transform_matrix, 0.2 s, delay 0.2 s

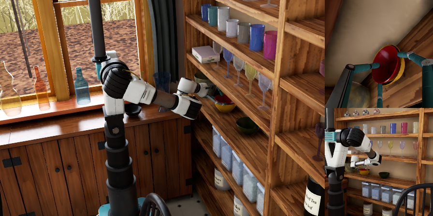R 687 280 110, 84 27 -47, -45 -15 -88, 76, tips 0 -4 199, 58 32 199, -52 34 200. Base. Camera -99 -1701 1097, 18 88 -45, 97 -23 -6
matrix: 0.304 -0.451 0.839 0.687 -0.953 -0.145 0.267 0.280 0.001 -0.880 -0.474 0.110; gripper: 0.076; thumb: 0.000 -0.004 0.199; index: 0.058 0.032 0.199; middle: -0.052 0.034 0.200
base: 0.000 0.000 0.000

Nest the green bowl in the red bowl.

matrix: 0.293 -0.504 0.813 0.638 -0.956 -0.161 0.245 0.219 0.007 -0.849 -0.529 0.119; gripper: 0.071; thumb: 0.000 -0.006 0.199; index: 0.056 0.030 0.199; middle: -0.047 0.034 0.200
